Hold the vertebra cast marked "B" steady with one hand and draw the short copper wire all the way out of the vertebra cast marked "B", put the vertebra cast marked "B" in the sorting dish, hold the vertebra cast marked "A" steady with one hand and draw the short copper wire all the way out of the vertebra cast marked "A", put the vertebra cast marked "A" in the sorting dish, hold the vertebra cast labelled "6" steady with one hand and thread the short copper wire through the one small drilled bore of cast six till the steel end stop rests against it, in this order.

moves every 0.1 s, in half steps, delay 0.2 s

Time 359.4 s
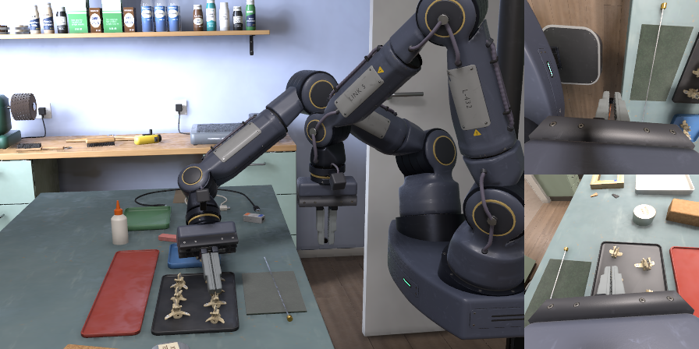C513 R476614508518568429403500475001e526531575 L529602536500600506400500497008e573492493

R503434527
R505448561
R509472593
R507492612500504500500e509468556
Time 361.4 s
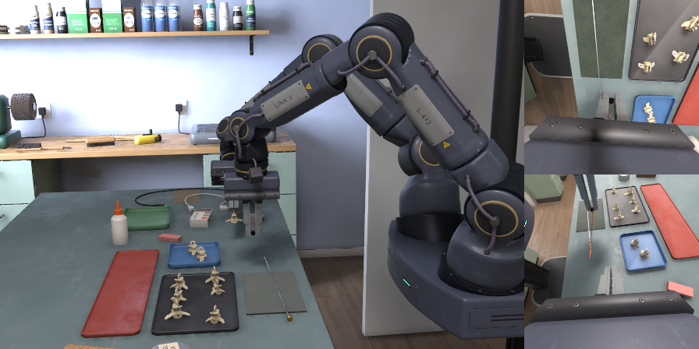C513 R481604600502567426400500497001e535515620 L489603552500600506400501497009e545509511

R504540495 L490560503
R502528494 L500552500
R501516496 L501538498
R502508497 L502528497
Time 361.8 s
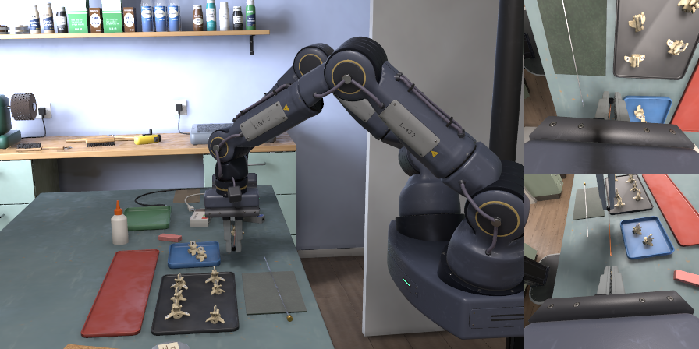C513 R482613601503567426400500496001e532519621 L483614554500600506400501497009e540516514

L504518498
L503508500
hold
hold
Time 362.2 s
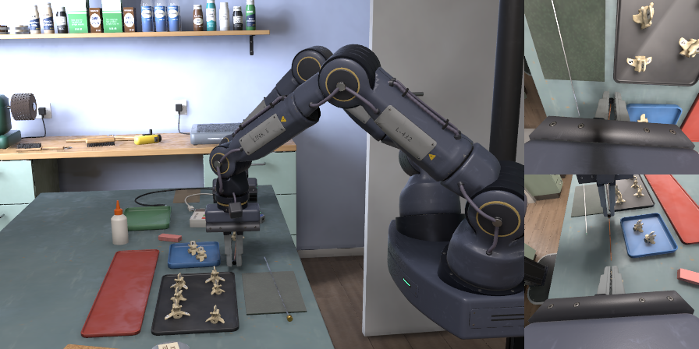C513 R482615601502567426400500496001e531520622 L483620554500600506400500497009e538518515

hold
R501498498
hold
hold
hold
R501498498500500500512
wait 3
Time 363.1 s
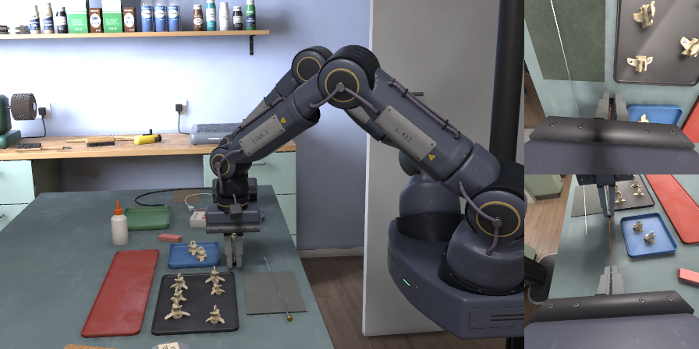C513 R481615601503567426400500496001e531520621 L483621555500600506400500497009e537518515

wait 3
R503498500
R503500500
R502500501
R502500501
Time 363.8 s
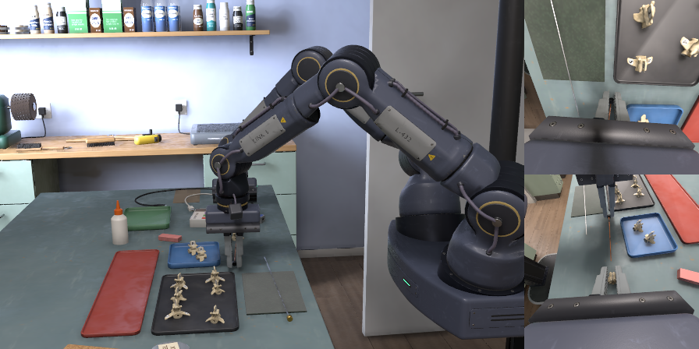C513 R481615601503567426400500496013e531520621 L483621555500600506400500497009e538518515

hold
R504498498500502500496
R502498497
hold
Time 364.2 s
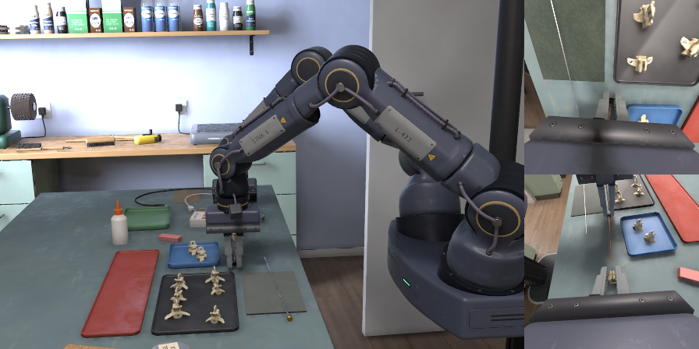C513 R481615601503567426400500496013e531520622 L483621555500600506400500497009e537518515

hold
hold
R503498500502500501497
hold
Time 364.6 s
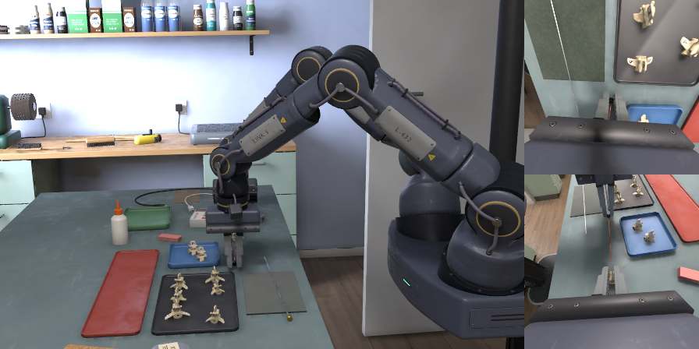C513 R481615601502567426400500497009e531520622 L483621555500600506400500497009e537518515

R501498498500500500497
hold
hold
R503498500500500500505
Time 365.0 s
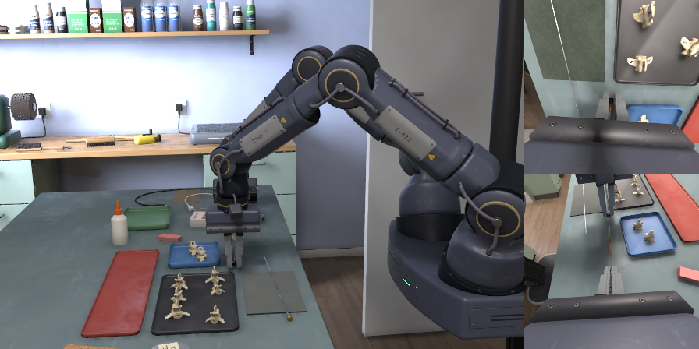C513 R481615601502567426400500497001e531520622 L483621555500600506400500497009e537518515

hold
hold
hold
hold
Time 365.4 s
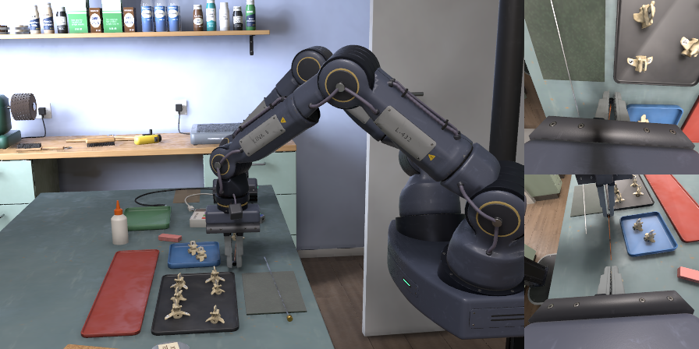C513 R482615601502567426400500497001e531520622 L483621555500600506400500497009e537518515

hold
hold
R502498497
R501498496
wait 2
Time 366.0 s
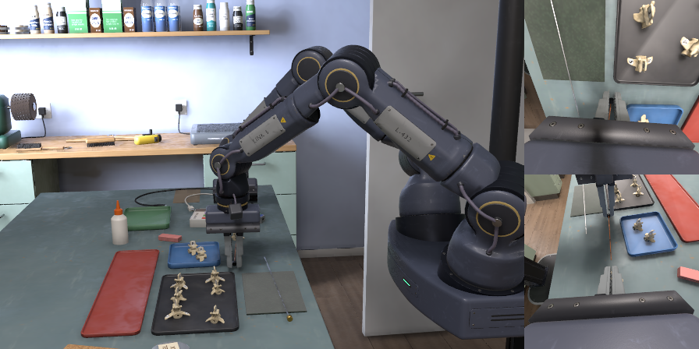C513 R482615601502567426400500497001e531520622 L483621555500600506400500497009e537518515

hold
L500498507
L500498517
L499500524
L500500527
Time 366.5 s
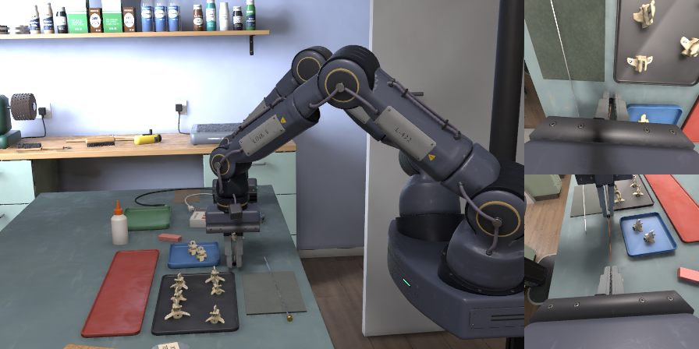C513 R481615601502567426400500497001e531520622 L483621555500600506400500497009e537519515

L500498530
L502498528
L501498526
L501500518
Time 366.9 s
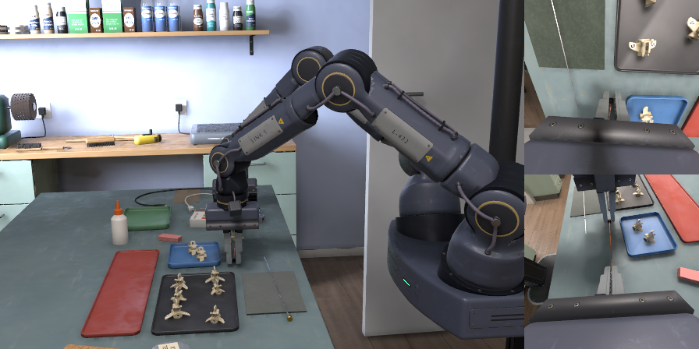C513 R481615601502567426400500497001e531520622 L482621561500600506400500497009e537520519

L502498511
hold
hold
hold
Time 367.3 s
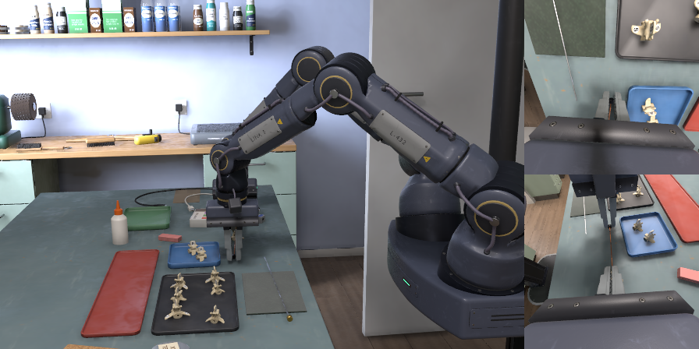C513 R481615601502567426400500497001e531520622 L482621565500600506400500497009e537522522

hold
hold
L501498496
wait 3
L503498510
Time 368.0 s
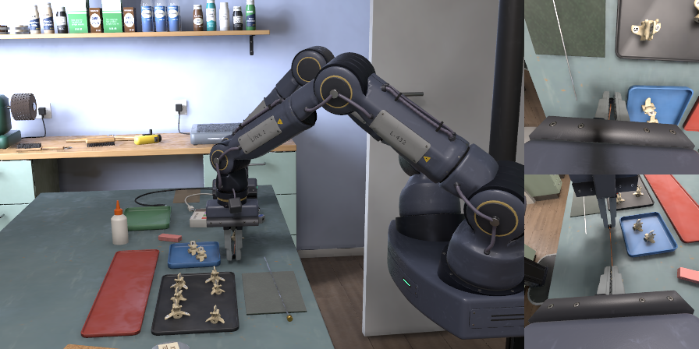C513 R481615601502567426400500497001e531520622 L482621565500600506400500497009e537522522

L502500524
L502502541
L501506553
L499504562
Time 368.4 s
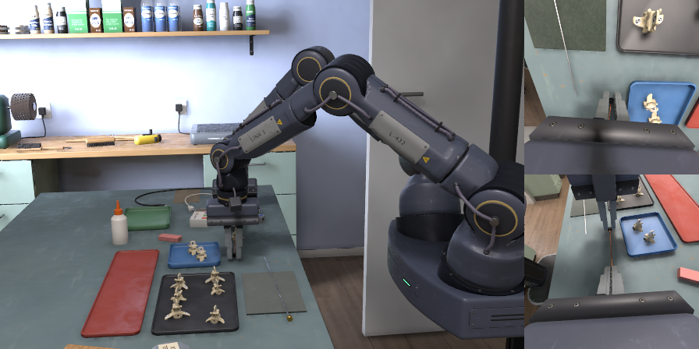C513 R481615601502567426400500497001e531520622 L482621568500600506400500497009e537522523

L499504562
L501500560
L501500556
L501498550
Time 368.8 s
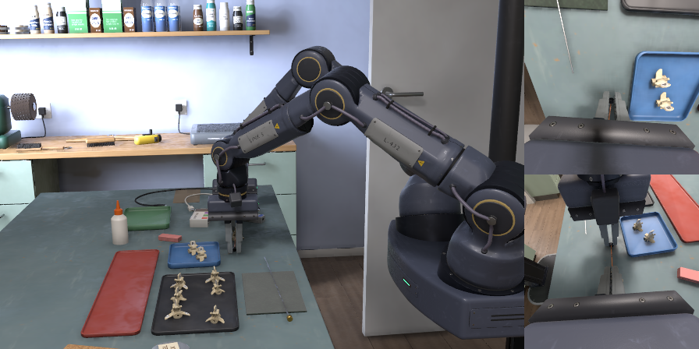C513 R481615601502567426400500497001e531520622 L482622581500600506400500497009e536528531

L501500543
L501498536
L501498533
L501498523
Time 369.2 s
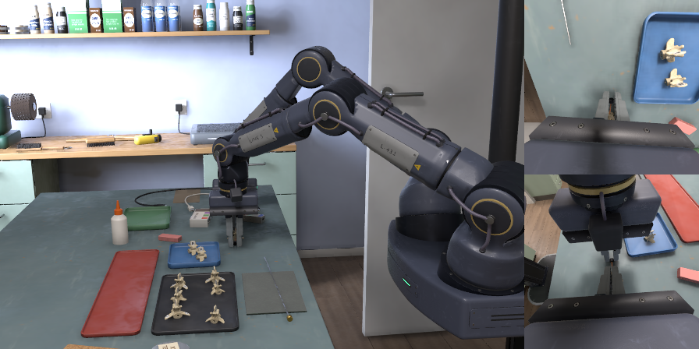C513 R481615601502567426400500497001e531520622 L482622592500600506400500497009e536534538

L501498518
L501498513
L501498508
hold
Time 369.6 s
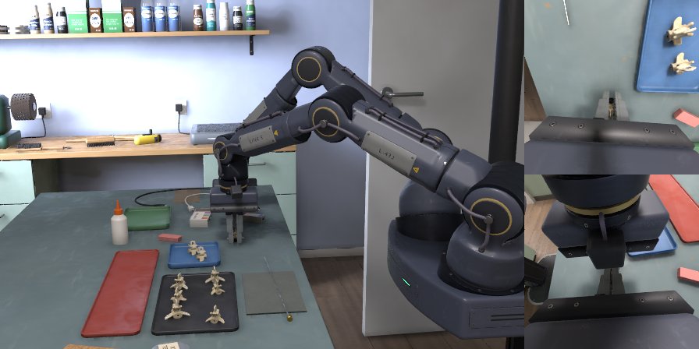C513 R481615601502567426400500497001e531520622 L482622597500600506400500497009e536538542

hold
hold
R504498495500498500518
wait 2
R502498497
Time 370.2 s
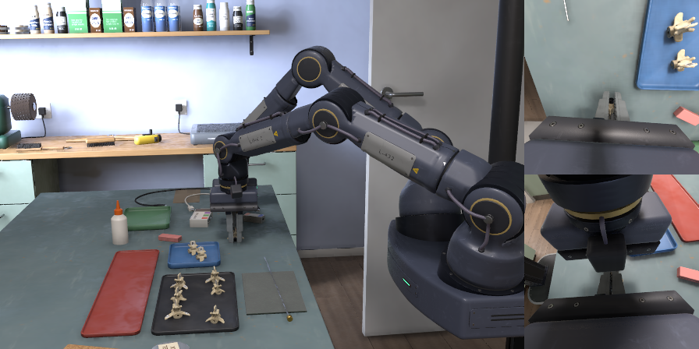C513 R481615601502568427400500497001e531520621 L481622597500600506400500497009e536539543

hold
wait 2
L502498501
L502498501500500500517
hold
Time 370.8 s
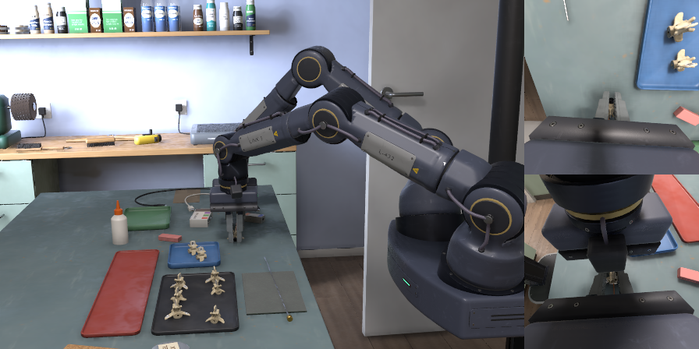C513 R482615601503568426400500497019e531520621 L481622597500600506400500497009e536539543

hold
hold
hold
hold
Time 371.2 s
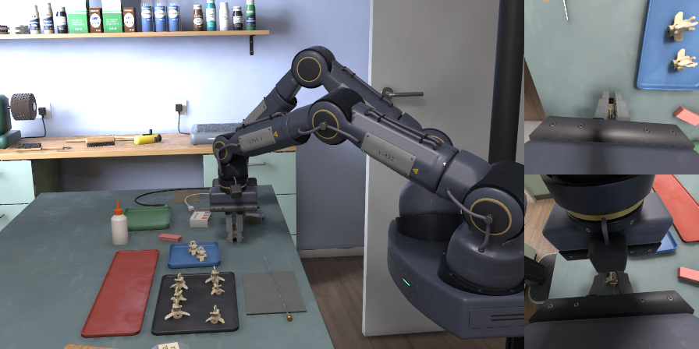C513 R482615601503568426400500497019e531520621 L481622598500600506400500497024e536539543

R502494501 L504492498
R501486508 L504482495
R501472523 L503466485
R502458538 L503446472
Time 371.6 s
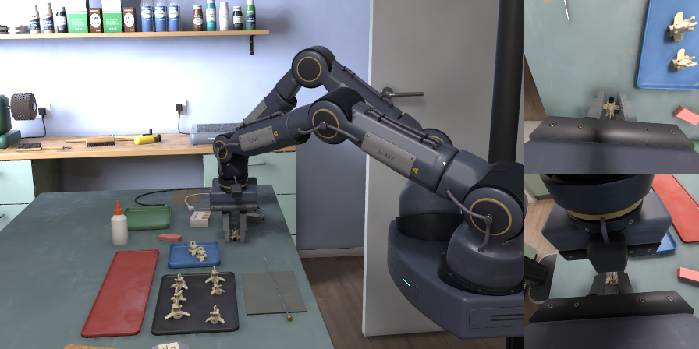C513 R481614602503567426400500496019e531520622 L481621598500600506400500497026e536539543

R501442550 L502428460
R499432559 L504422451
R500436557 L504428451
R502446548 L503438455
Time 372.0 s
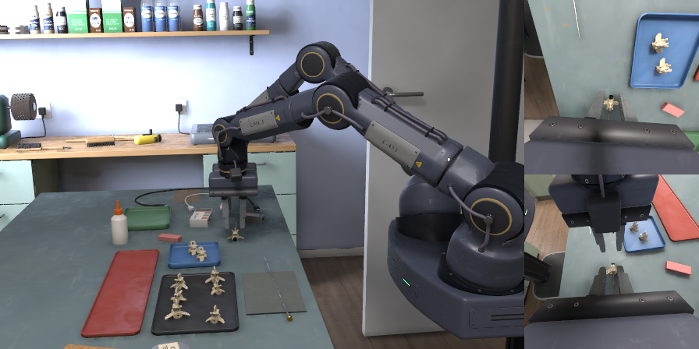C513 R481605610503568426400500497019e534517624 L482610592500600506400500497026e538531539

R501460533 L503454465
R501474523 L503470475
R502484511 L503484485
hold
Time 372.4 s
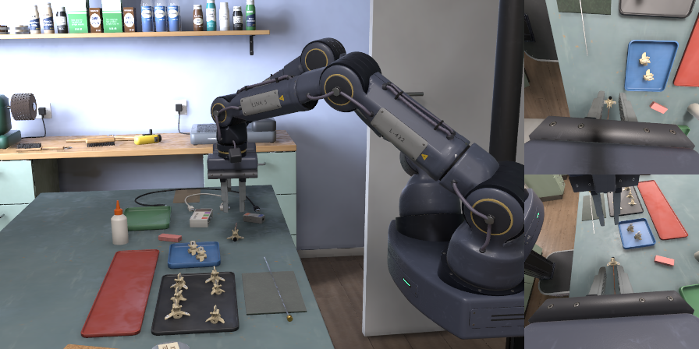C513 R481595620503568426400500497019e538515628 L482598584500600506400500497026e540522531

hold
R501498498 L501498498
hold
hold
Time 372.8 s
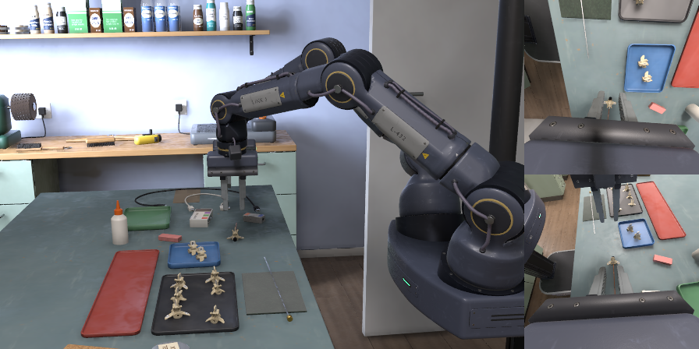C513 R481594621503568426400500497019e538515628 L482597583500600506400500497026e541521530

hold
hold
hold
hold
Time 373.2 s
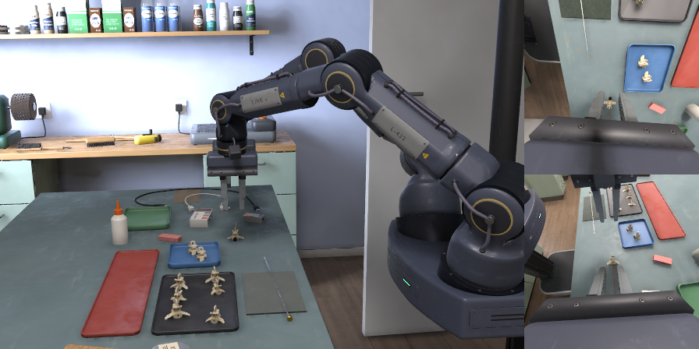C513 R481594621503568426400500497019e538516628 L482597583500600506400500497026e541521530

hold
hold
hold
hold
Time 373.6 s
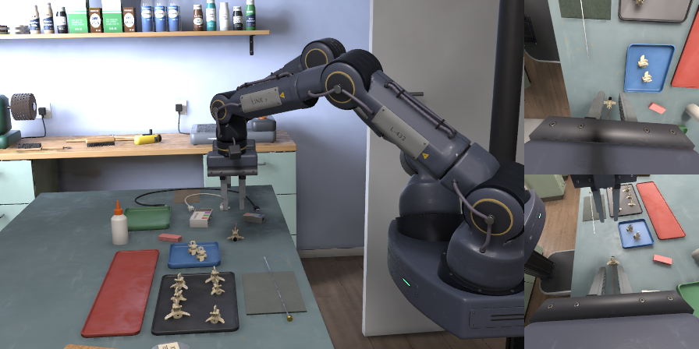C513 R481594621503568426400500497019e538516628 L482597583500600506400500497026e541521530

done
